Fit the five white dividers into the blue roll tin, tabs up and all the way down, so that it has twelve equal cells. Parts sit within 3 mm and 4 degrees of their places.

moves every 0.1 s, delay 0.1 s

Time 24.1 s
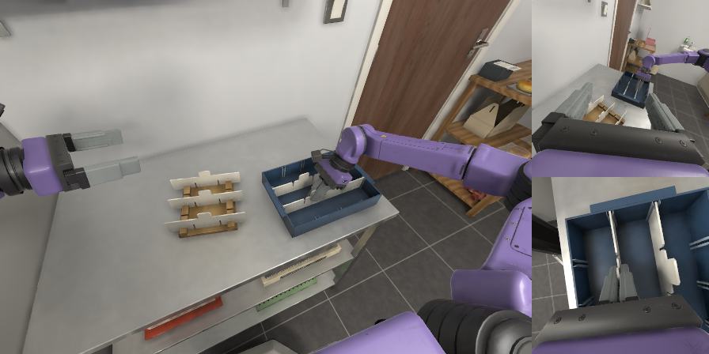C548 R537644358456588481461500592007e612571306 L439571331575526561564497423094e448512247

hold
hold
R500500500
hold
R500500500500500500517
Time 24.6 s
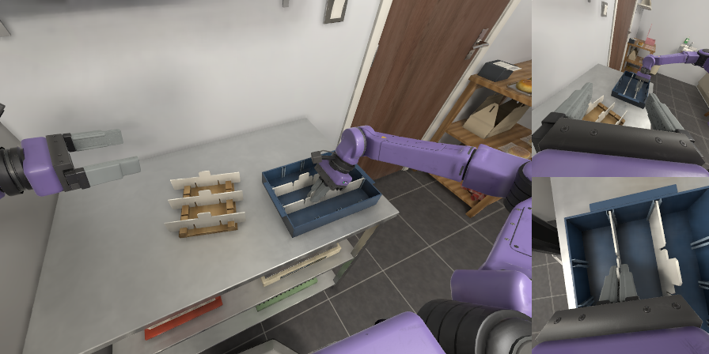C548 R537645358456588482461500592007e612571306 L439571331575525561564497423094e448512248

hold
hold
hold
R502494501
R506484503
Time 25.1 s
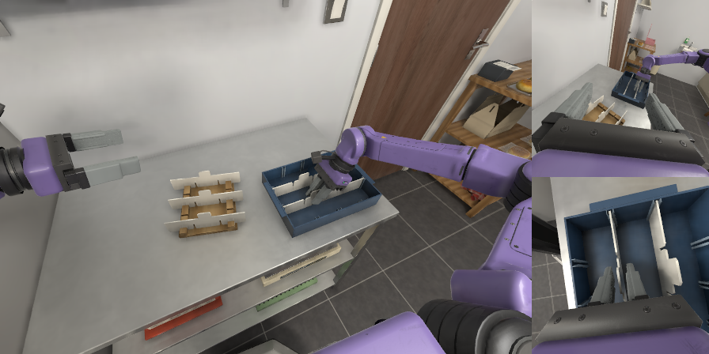C548 R537645358456588482461500592024e612571306 L439571331575525561564497423094e448512248

R512470506
R518455508
R508450508500501500500
R487453507500502500500
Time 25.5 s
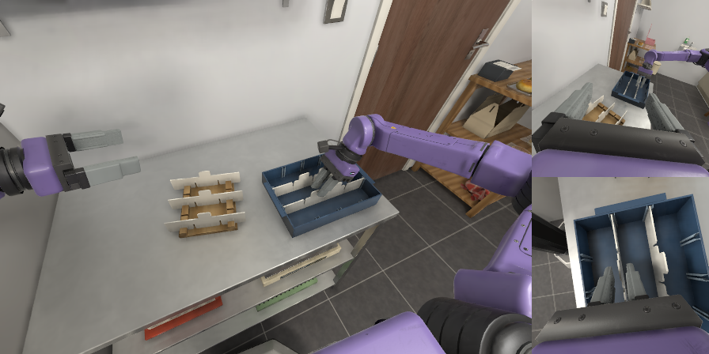C548 R541635360456588482461499592024e613570304 L439571331575525561564497423094e448512248

R462466504500504500500
R443481501499505500500
R433492498499505500500
R430498497500505500500
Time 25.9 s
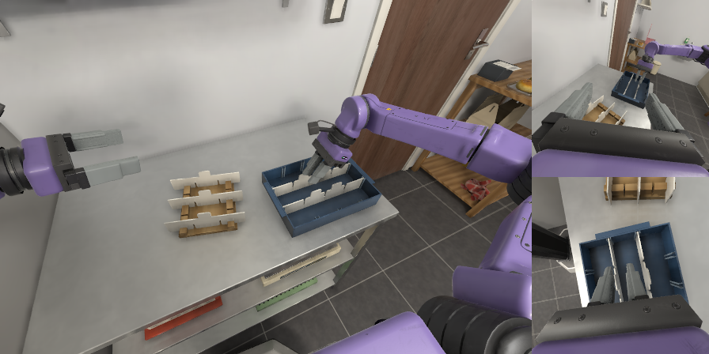C548 R530624362455588484465500594024e610566307 L439571331575525561564497423094e448512248

R429500497500506500500
R429500496500506501500
R428500497500506501500
R428500496500506501500
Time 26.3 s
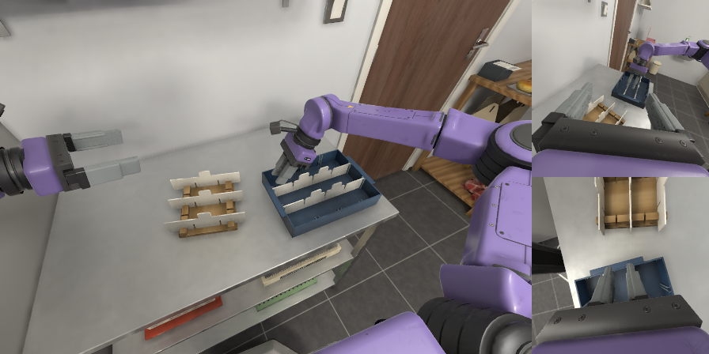C548 R507624361455588486471501596024e598562316 L439571331575526561564497423094e448512248

R427500497501506501500
R428501497500506501500
R428500497501506501500
R428501497500506501500
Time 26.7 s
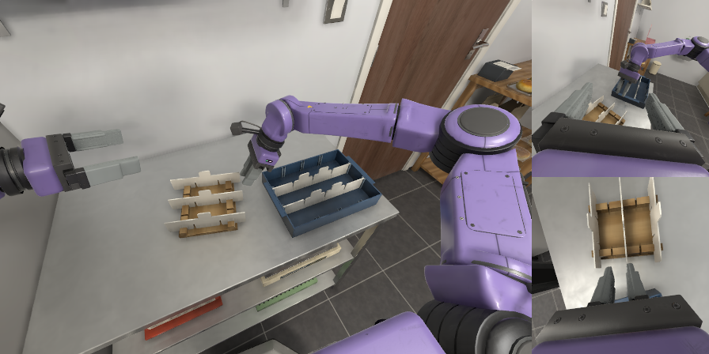C548 R484624360454588488477501597024e583560323 L439571331575526561564497423094e448512248

R435504497501506501500
R447512497
R464515498501503501500
R481513499
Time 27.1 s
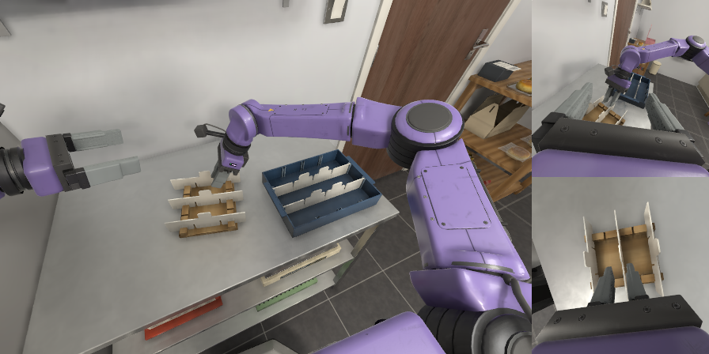C548 R464626359453588491482500598024e566560327 L439571331575525561564497423094e449512248

R493508501
hold
hold
hold
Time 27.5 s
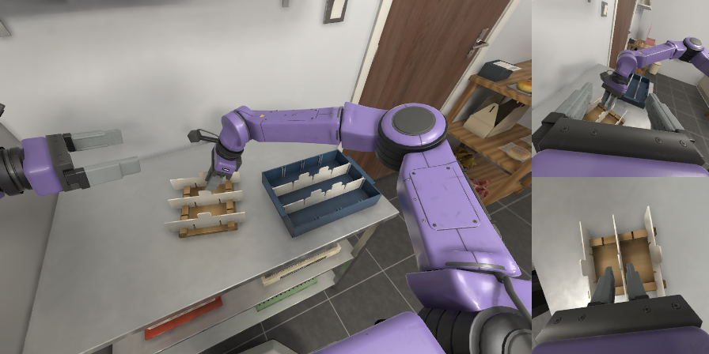C548 R460629358452587492483500599024e561562328 L439571331575526561564497423094e448512248

hold
R495510499500501500500
R490520498
R485529497
R483531497e482514502
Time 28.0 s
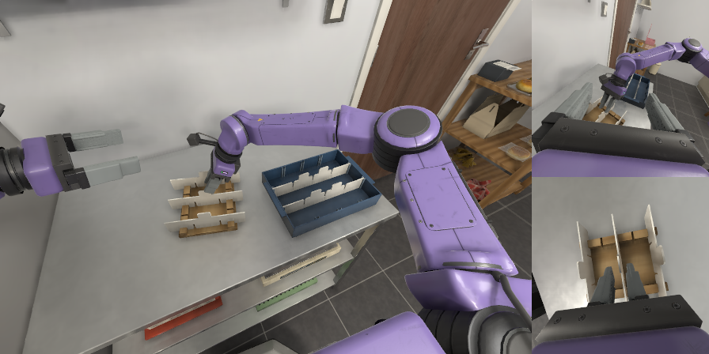C548 R458633358452587492484500599024e558565329 L439571331575525561564497423094e448512248

R484529497e481514502
R486525497e483512501
R491516498e490507500
R496509499
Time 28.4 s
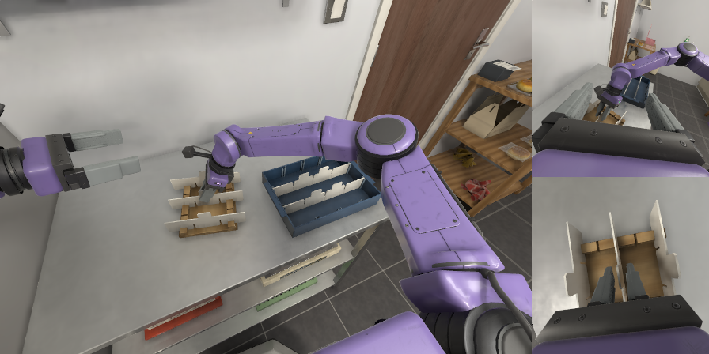C548 R454641357452587492484500599024e554568329 L439571331575525561564497423094e448512247

hold
R500500500500500500476
hold
hold
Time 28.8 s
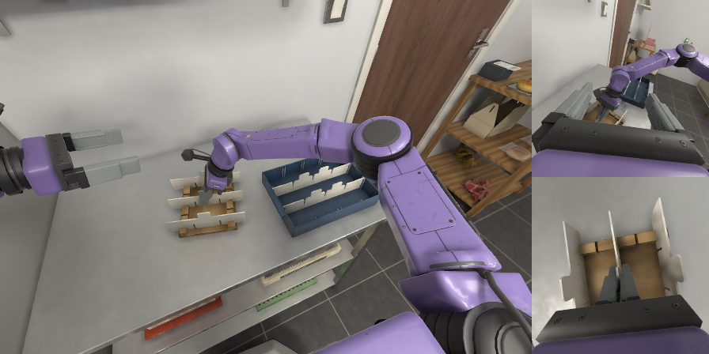C548 R453643357452587492484500599007e552569329 L439570331575525561564497423094e448512247

hold
R500498500
R500488500
R500475500
R500458500
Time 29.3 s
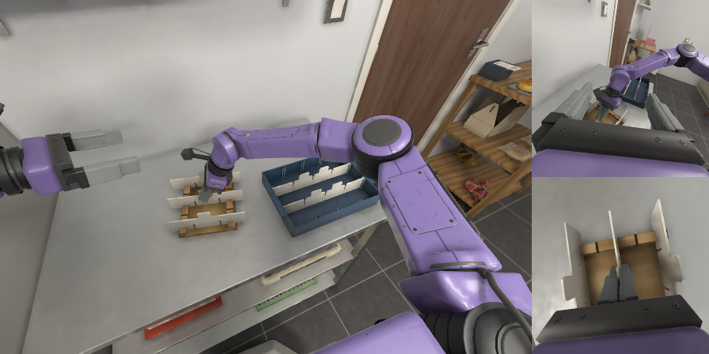C548 R453641357452587492484500599007e553568329 L439571331575525561564497423094e448512247

R502445500500501500500
R510438502500504500500
R521439504500507500500
R538453509500513500500
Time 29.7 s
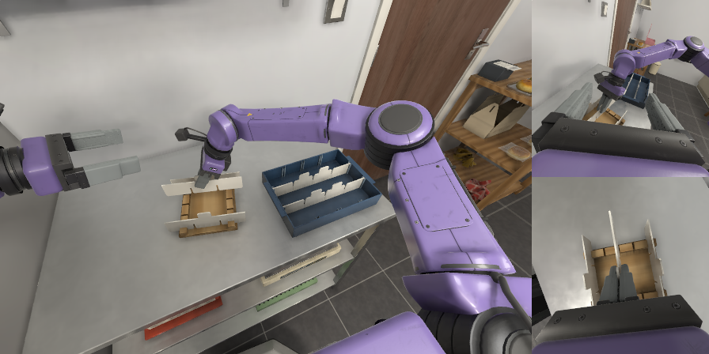C548 R455624358452587494486500599007e555561328 L439571331575525561564497423094e448512247

R552470512499518500500
R562486515499522500500
R567496516499524500500e557487483
R568501516500524500500
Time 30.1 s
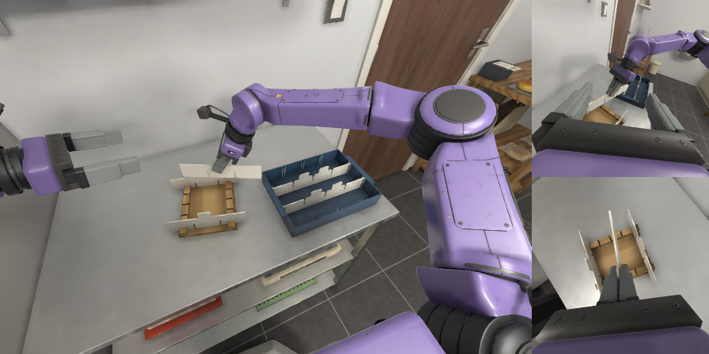C548 R470614362451587503506500600007e570553325 L439571331575525561564497423094e448512247

R568503515500524500500
R568504515500524499500
R569504515499525499500
R570504516499525499500
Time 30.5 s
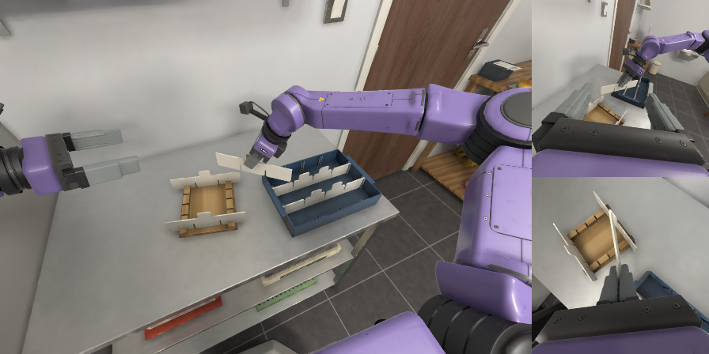C548 R492614367453587516533500595007e588551318 L439570331575525561564497423094e448512247

R570504516500525500500
R570504516500525500500
R570504515500525499500
R570504515499525499500
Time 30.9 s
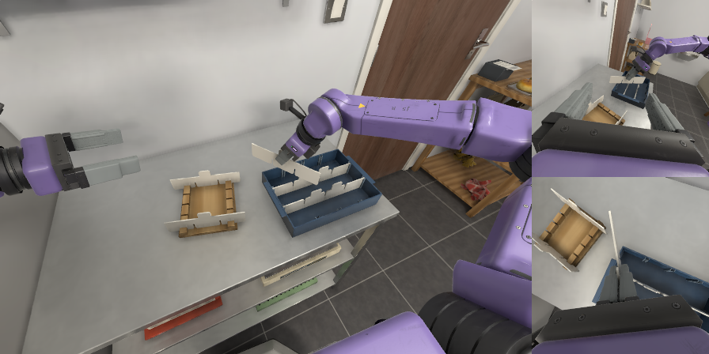C548 R515615372459587528557500582007e603553309 L439570331575525561564497423094e448512247

R570504515500525499500
R570504515500525499500
R570504515500524499500
R570505514500524499500
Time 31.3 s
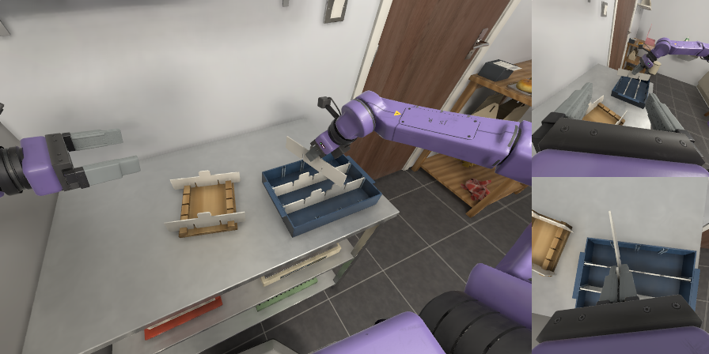C548 R537616377469587538577500563007e614560300 L439570331575525561564497423094e448512247

R567509514500524500500
R554518511500519500500
R538526507499514499500
R521525504
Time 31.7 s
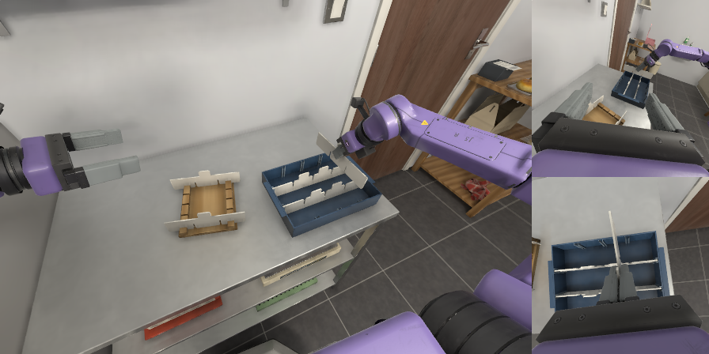C548 R557619381478587545590501543007e622570292 L439570331575525561564497423094e448512247

R509517502
hold
hold
hold
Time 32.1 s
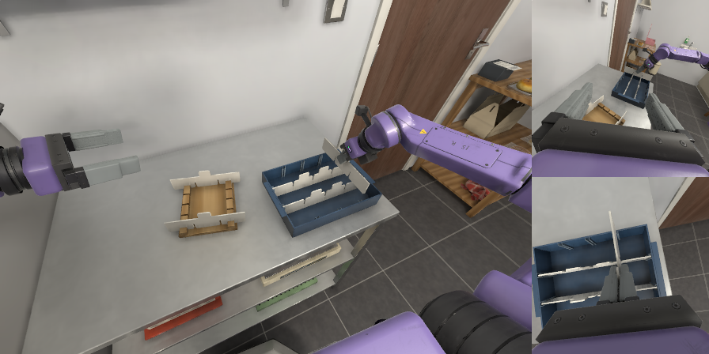C548 R561625382481587545592500539007e623572291 L439570331575525561564497423094e448512247

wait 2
R500509498
R500517497
R500523497
R500522499
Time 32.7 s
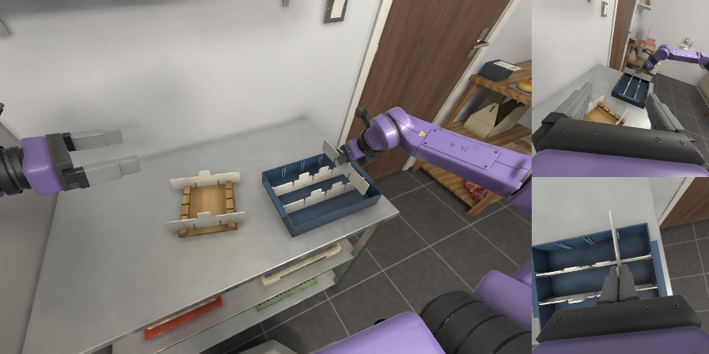C548 R561627382481588545592500539007e623573291 L439570331575525561564497423094e448512247

R500519499
R500517499
R499518499
R500521500
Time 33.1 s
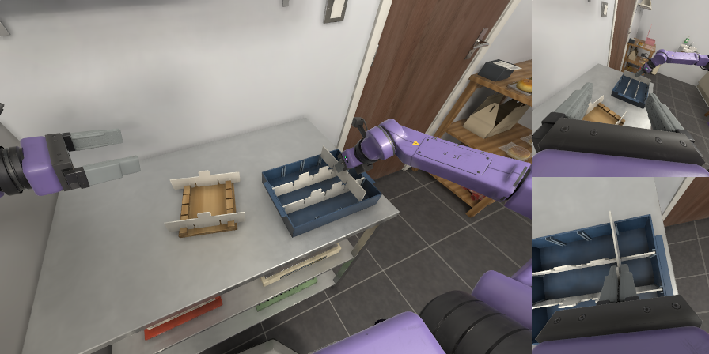C548 R561634381481588545592500539007e622574291 L439570331575526561564497423094e448512247

R500525500
R500525500
R500520499
R500513499
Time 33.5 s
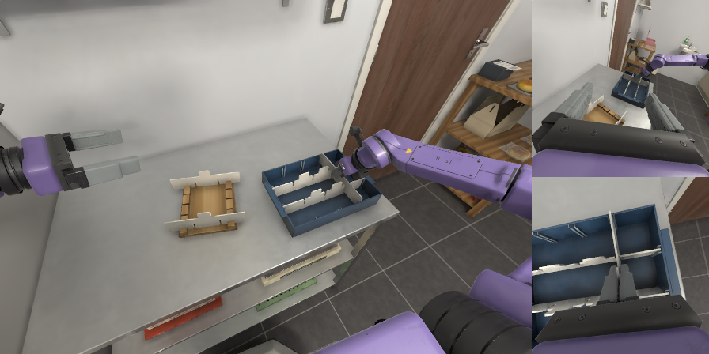C548 R561642381481588545592500539007e621573293 L439570331575526561564497423094e448512247

hold
hold
hold
hold
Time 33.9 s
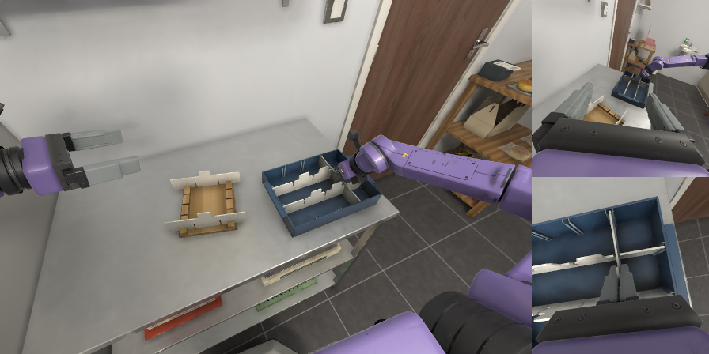C548 R561645381481587545592500539007e621573293 L439570331575525561564497423094e448512248

R500501500500500500517
hold
hold
R500500500
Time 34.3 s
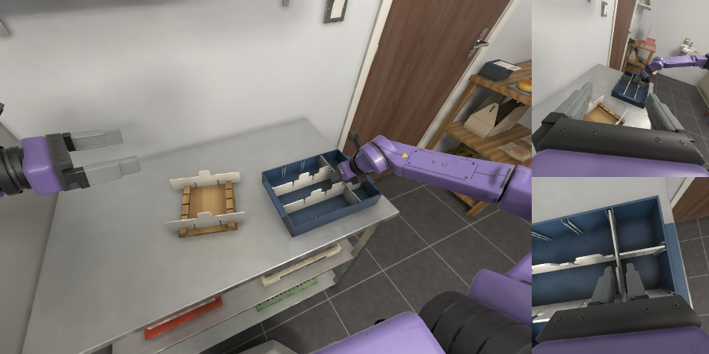C548 R561645381481587545592500539024e621573293 L439570331575525561564497423094e448512247

R500498499
R502489495
R504477490
R505461482
R503450476500498500500
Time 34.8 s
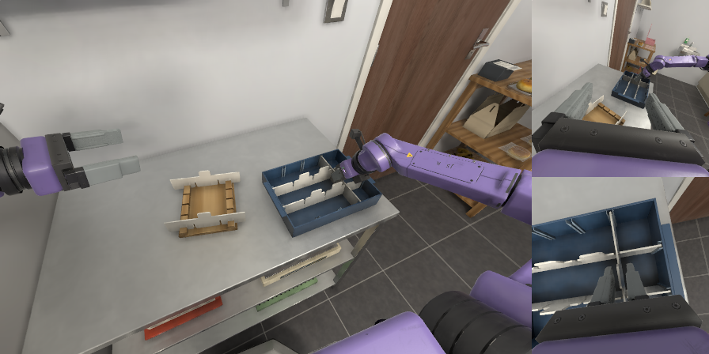C548 R562641379481587545592500539024e623575291 L439570331575525561564497423094e448512247

R488450472500493500500
R470459470500486500500
R451474472499480500500
R439487475499477499500
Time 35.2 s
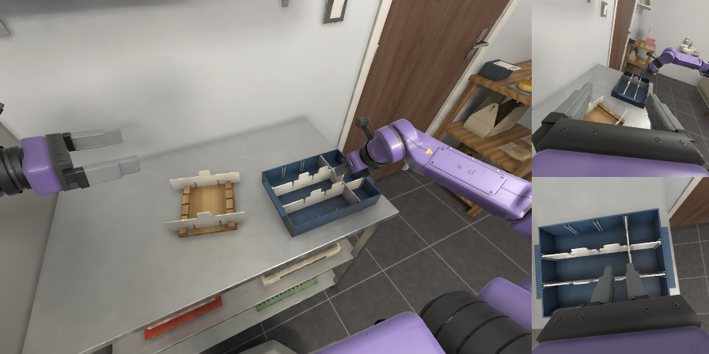C548 R557626371477587544588500547024e625584284 L439570331575525561564497423094e448512248

R434496477499475499500
R432500478499474500500
R432500477499474500500
R431500477499474501500
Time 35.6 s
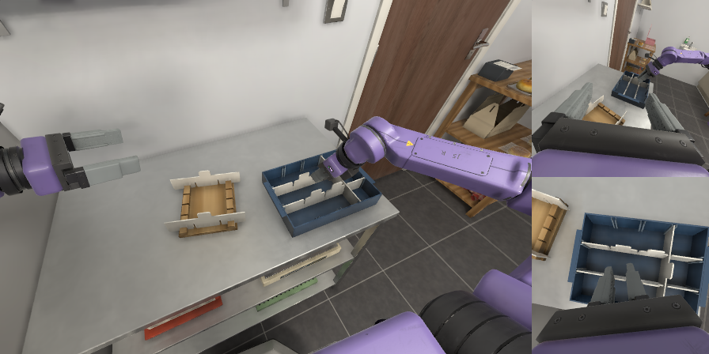C548 R537624363467588535572499569024e622571292 L439570331575525561564497423094e448512247

R431500477499474501500
R431500477499474501500
R432500477500474501500
R432500477500475500500
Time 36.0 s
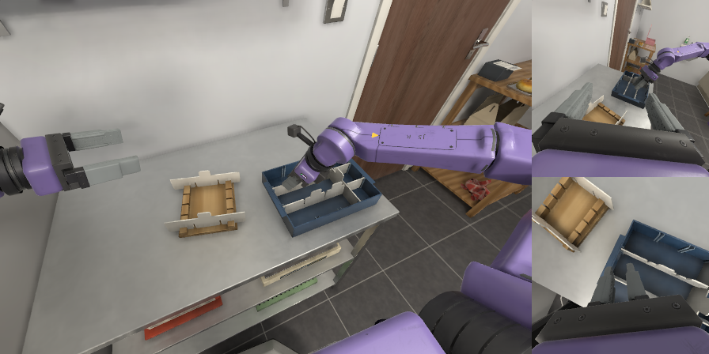C548 R515624356459588524550500587024e611557303 L439570331575526561564497423094e448512247

R432500477500475501500
R432500477499474501500
R432500476499474501500
R432500476499474501500
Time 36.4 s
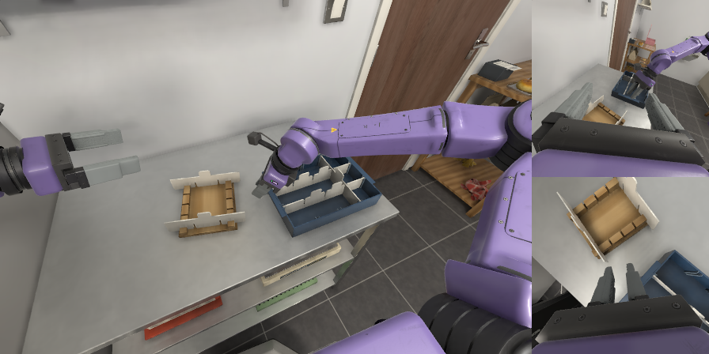C548 R493624349455588511524500597024e595551314 L439570331575526561564497423094e448512247

R432500476500475500500
R435501477500475501500
R444507480500479501500
R457513485499483501500
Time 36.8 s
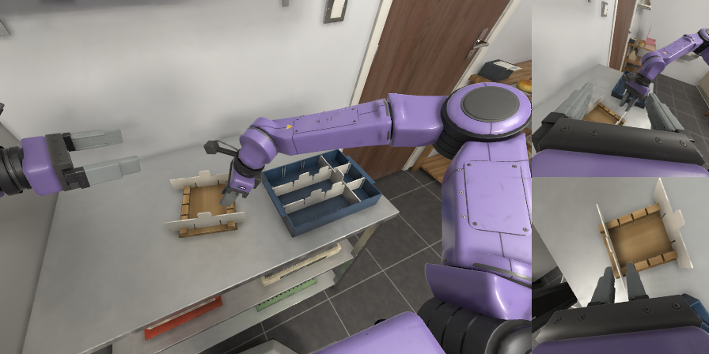C548 R472624342454589498496500600024e578551322 L439570331575526561564497423094e448512247

R474514491
R487511495500495501500
hold
hold
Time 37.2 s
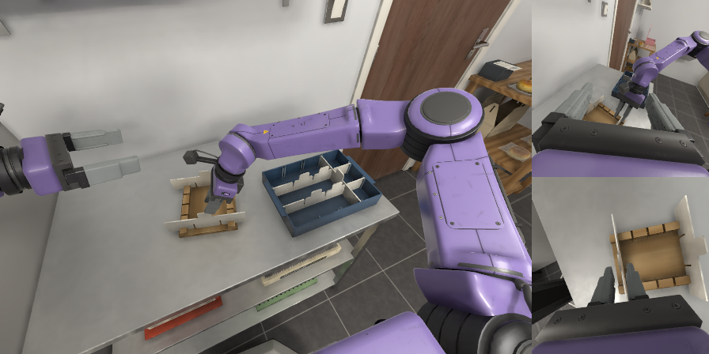C548 R464628339454588492484501599024e567554325 L439570331575526561564497423094e448512247

hold
hold
hold
R495509499
R490519498
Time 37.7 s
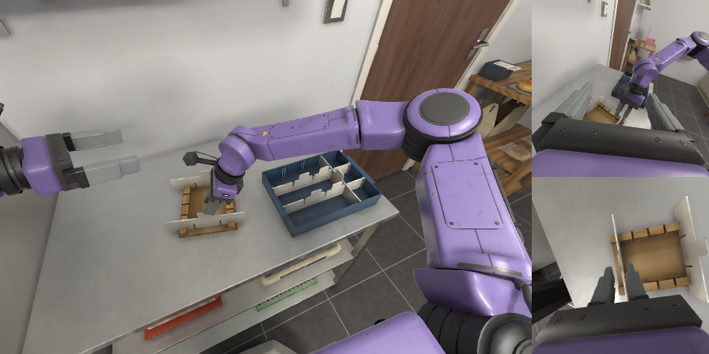C548 R463629339454588492484500599024e567555326 L439570331575525561564497423094e448512247

R485528497
R483531497500499500500
R485530497
R487525497
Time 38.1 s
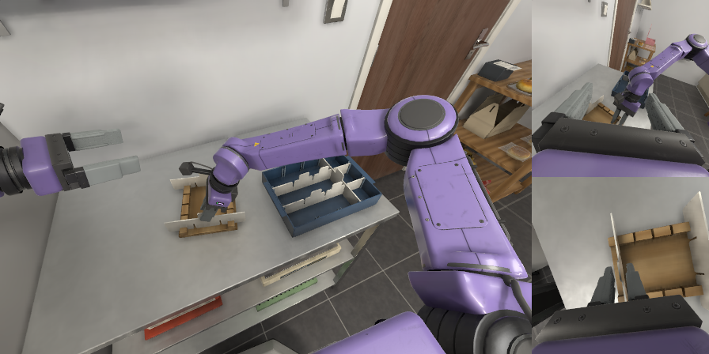C548 R459637338454588492484501599024e562558327 L439570331575525561564497423094e448512247

R492516498501500500500
R496508499
hold
R500501500500500500476
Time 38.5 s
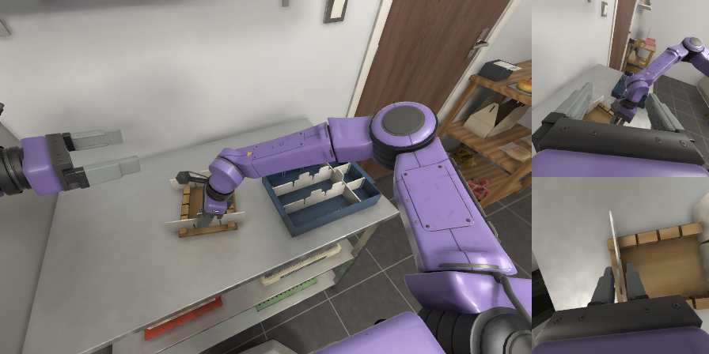C548 R456642337454589492484500599024e558562328 L439570331575525561564497423094e448512247

hold
hold
hold
R500498500
R500488500
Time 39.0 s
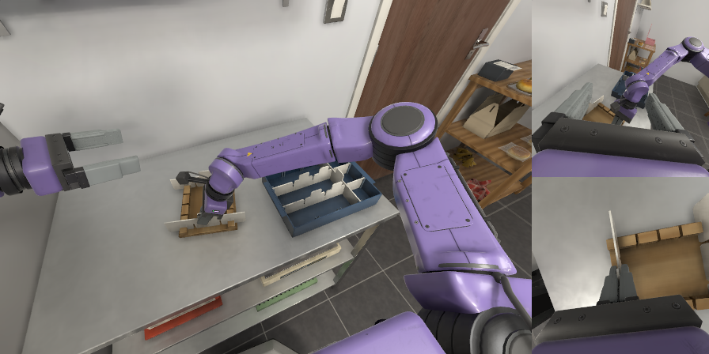C548 R456643337454589492483500599007e558562328 L439570331575525561564497423094e448512247

R500476500
R500458500
R501445501500501500500
R508438503500504500500
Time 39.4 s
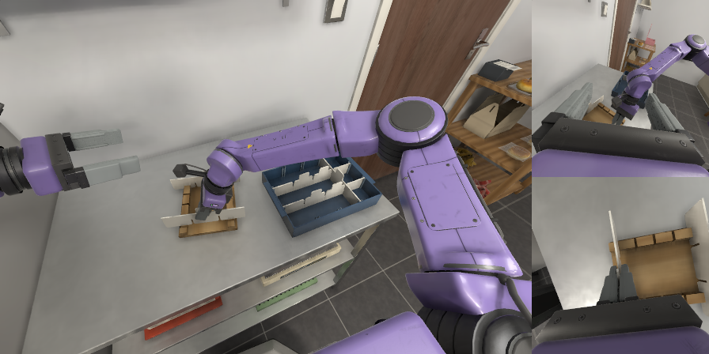C548 R456634337454588492484500599007e559559327 L439570331575525561564497423094e448512247

R517439507500508500500e523470488
R531453513500513500500e533472486
R543469519500519500500
R551486522500522500500
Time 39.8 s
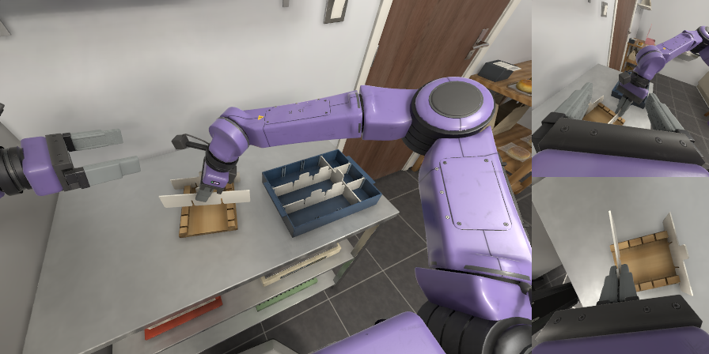C548 R462616340453588497493500600007e566550324 L439571331575525561564497423094e448512248

R554496524500524500500
R554501523499524500500
R554503524499524499500
R555503523499524499500
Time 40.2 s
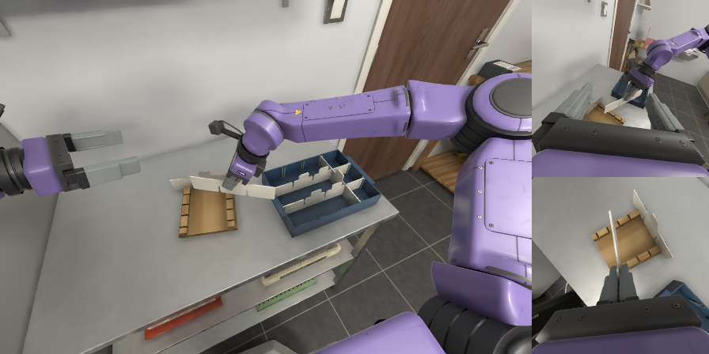C548 R479614348453588509519500598007e581546319 L439571331575525561564497423094e448512248

R556503524500525499500
R556503523500525500500
R556504523500525500500
R556504523500524499500
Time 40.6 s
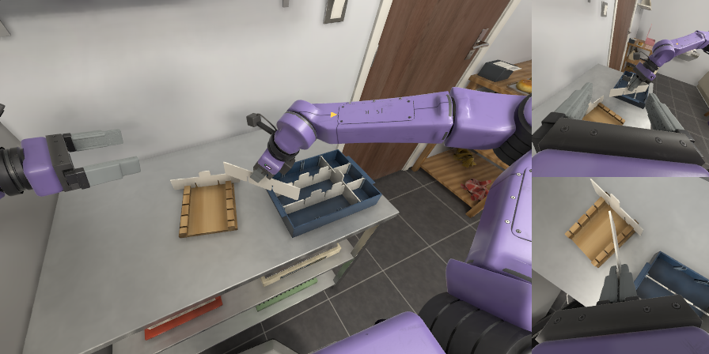C548 R497615355458588521545501589007e594547313 L439571331575525561564497423094e448512248

R556504524500524499500
R556504524500524499500
R557504523500525499500
R557504523500525499500
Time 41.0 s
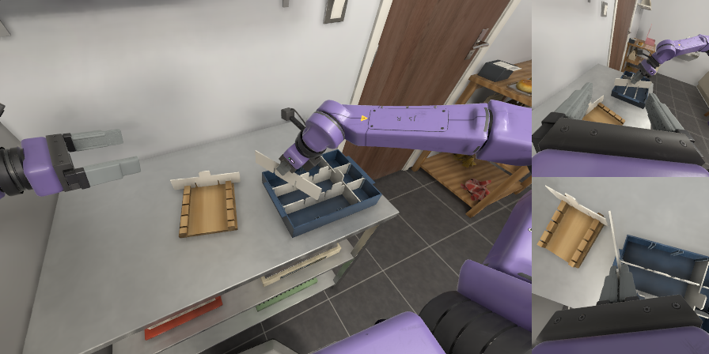C548 R515616363465588531567501574007e605550306 L439571331575525561564497423094e448512248

R557503523500525499500
R557504523500525499500
R555507522500524499500
R544517517500519499500
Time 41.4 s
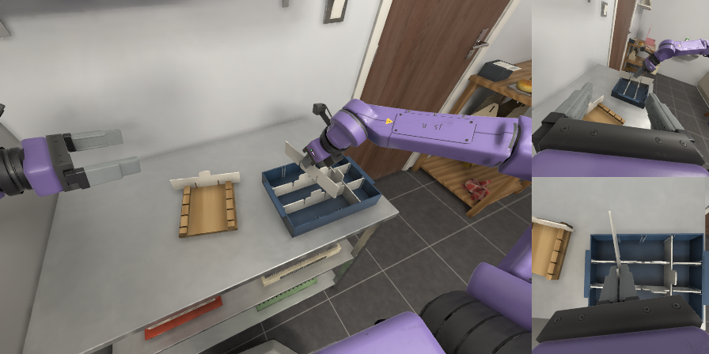C548 R533617370475588540585501553007e613555300 L439571331575525561564497423094e448512248

R531526512500513500500
R517525506500507499500
R508517503
hold
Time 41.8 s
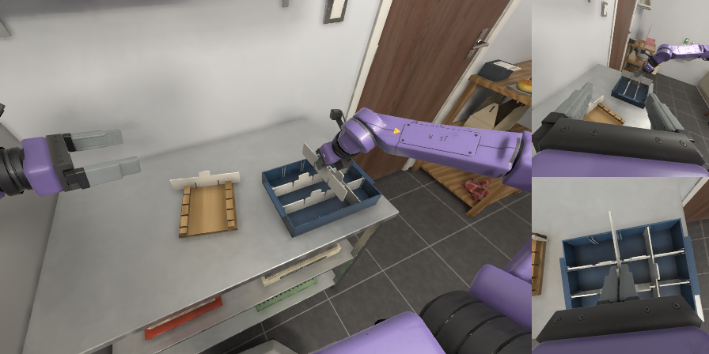C548 R543624374481589543592500540007e616560297 L439571331575526561564497423094e448512247

hold
hold
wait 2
R500509500500501501500
R500517499
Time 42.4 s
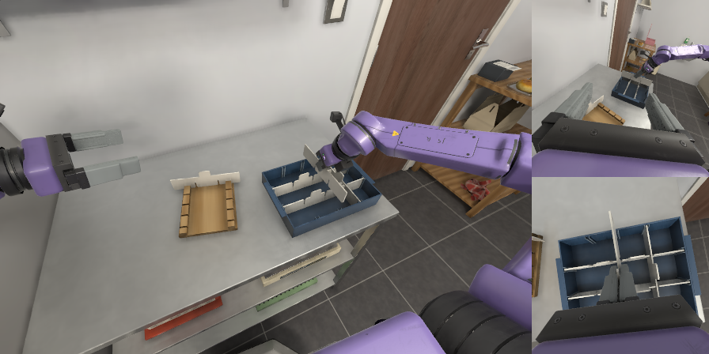C548 R544625374482589543592500540007e616561297 L439571331575525561564497423094e448512248

R500523499
R500522499
R500519499
R500517499
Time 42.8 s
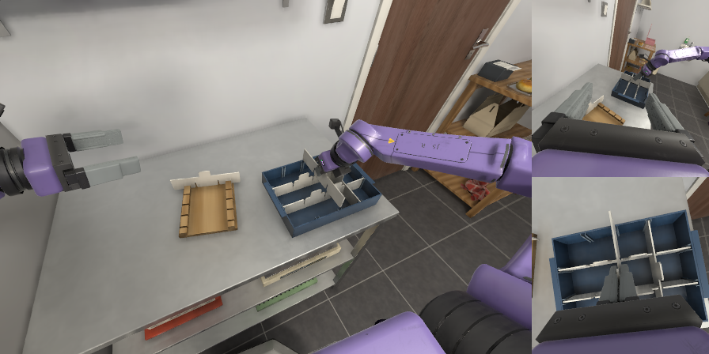C548 R544631374481588543592501539007e616562298 L439571331575526561564497423094e448512248

R500518499
R500521500
R500525500
R500526500
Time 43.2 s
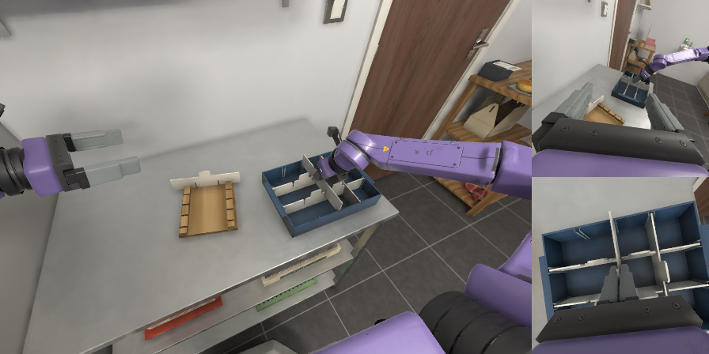C548 R544637374481588543592501539007e615563300 L439571331575525561564497423094e448512248

R500520499
R500512500
R500505500
hold
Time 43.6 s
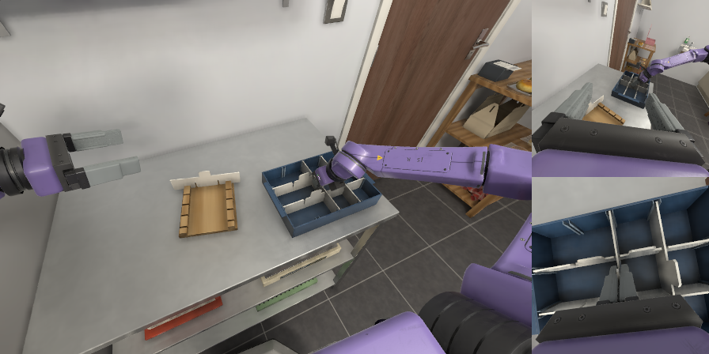C548 R544645374481588543592501539007e614563302 L439571331575526561564497423094e448512247

hold
hold
R500501500500500500517
hold
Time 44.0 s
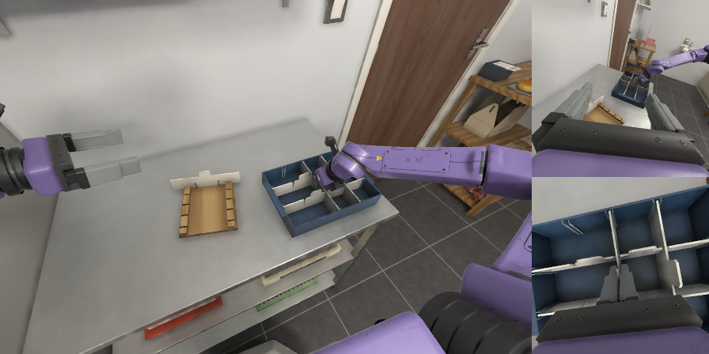C548 R544645374481588543592501539007e614563302 L439571331575525561564497423094e448512248

hold
R500500500
R501494497
R503483493
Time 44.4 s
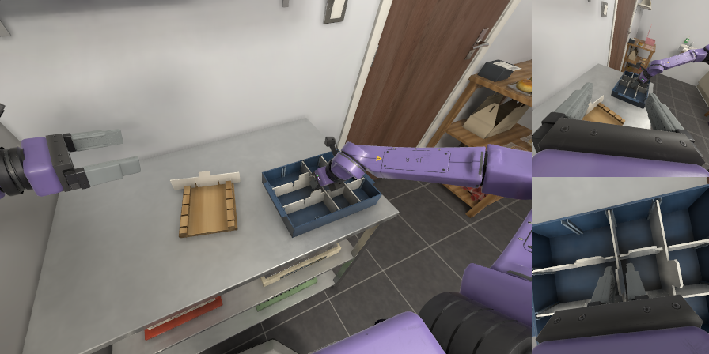C548 R544645374481588543592501539024e614563302 L439571331575525561564497423094e448512248

R505468487
R506453481
R497449480500495500500
R480454484500488500500
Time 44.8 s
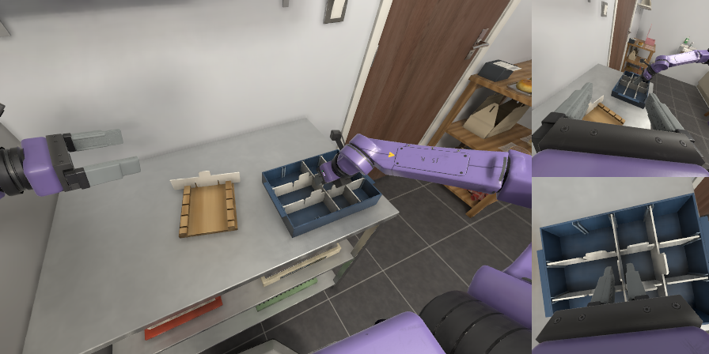C548 R545635370481588543592501539024e618565296 L439571331575525561564497423094e448512248

R462467493500482500500
R449482501500478500500
R442493506500476500500
R439498507500475500500
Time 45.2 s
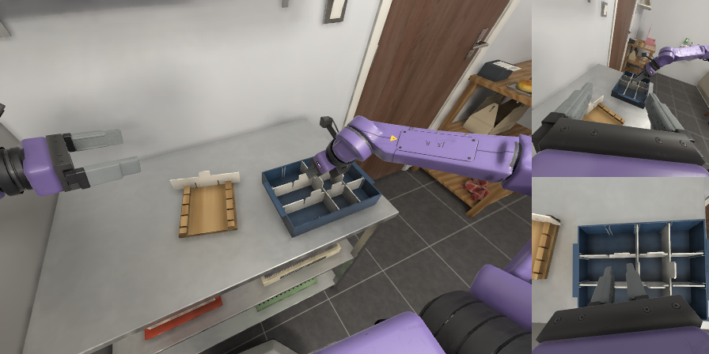C548 R534624368474588539583500556024e617561297 L439571331575525561564497423094e448512248

R439499508500474501500
R439500508500474501500
R439500508500474502500
R439500508500474502500
